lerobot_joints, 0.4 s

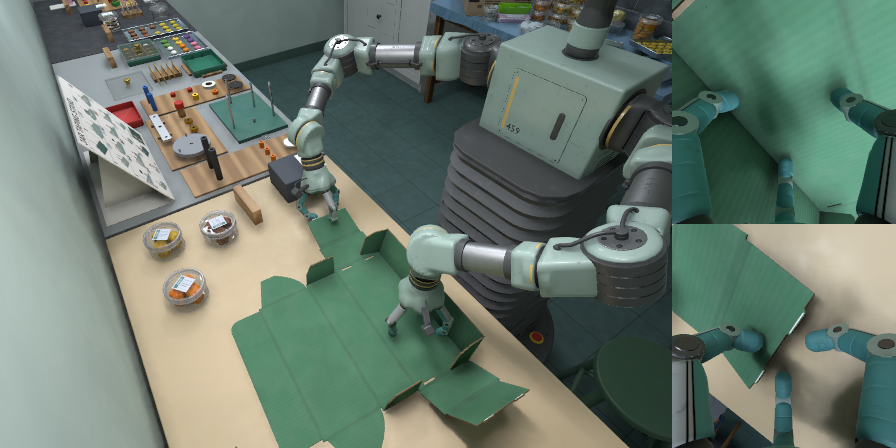R joints 79 62 -100 99 -98 67 -71, 467 -293 11, 4 38 -92, -10 -92 -38, 46, tips 0 -31 133, 27 15 133, -27 15 133. L joints 92 22 -115 94 -111 78 44, 494 91 17, -1 0 -100, 99 -11 -1, 101, tips 0 58 147, 48 -30 146, -54 -29 146. Torso joints 323. Base. Camera 898 381 805, -39 -58 -72, -81 58 -2
{"right_j1.pos": 78.8, "right_j2.pos": 61.5, "right_j3.pos": -99.6, "right_j4.pos": 99.1, "right_j5.pos": -98.5, "right_j6.pos": 66.8, "right_j7.pos": -70.6, "right_grip.pos": 32, "right_thumb_x.pos": 0.0, "right_thumb_y.pos": -30.7, "right_thumb_z.pos": 132.8, "right_index_x.pos": 27.2, "right_index_y.pos": 14.9, "right_index_z.pos": 132.7, "right_middle_x.pos": -27.2, "right_middle_y.pos": 14.7, "right_middle_z.pos": 132.8, "left_j1.pos": 92.2, "left_j2.pos": 21.5, "left_j3.pos": -115.0, "left_j4.pos": 94.3, "left_j5.pos": -111.0, "left_j6.pos": 77.8, "left_j7.pos": 43.5, "left_grip.pos": 71, "left_thumb_x.pos": 0.0, "left_thumb_y.pos": 58.4, "left_thumb_z.pos": 146.5, "left_index_x.pos": 47.8, "left_index_y.pos": -29.6, "left_index_z.pos": 146.3, "left_middle_x.pos": -53.8, "left_middle_y.pos": -28.7, "left_middle_z.pos": 146.4, "t1.pos": 322.5, "forward.pos": 0.0, "left.pos": 0.0, "turn_left.pos": 0.0}

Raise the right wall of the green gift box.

{"right_j1.pos": 77.7, "right_j2.pos": 58.9, "right_j3.pos": -98.7, "right_j4.pos": 99.4, "right_j5.pos": -98.8, "right_j6.pos": 64.7, "right_j7.pos": -67.0, "right_grip.pos": 32, "right_thumb_x.pos": 0.0, "right_thumb_y.pos": -30.7, "right_thumb_z.pos": 132.8, "right_index_x.pos": 27.5, "right_index_y.pos": 14.8, "right_index_z.pos": 132.7, "right_middle_x.pos": -27.5, "right_middle_y.pos": 14.6, "right_middle_z.pos": 132.9, "left_j1.pos": 90.3, "left_j2.pos": 21.9, "left_j3.pos": -115.7, "left_j4.pos": 93.6, "left_j5.pos": -111.8, "left_j6.pos": 76.3, "left_j7.pos": 43.4, "left_grip.pos": 61, "left_thumb_x.pos": 0.0, "left_thumb_y.pos": 57.0, "left_thumb_z.pos": 146.9, "left_index_x.pos": 48.9, "left_index_y.pos": -26.0, "left_index_z.pos": 148.4, "left_middle_x.pos": -43.6, "left_middle_y.pos": -29.8, "left_middle_z.pos": 147.4, "t1.pos": 321.9, "forward.pos": 0.0, "left.pos": 0.0, "turn_left.pos": 0.0}
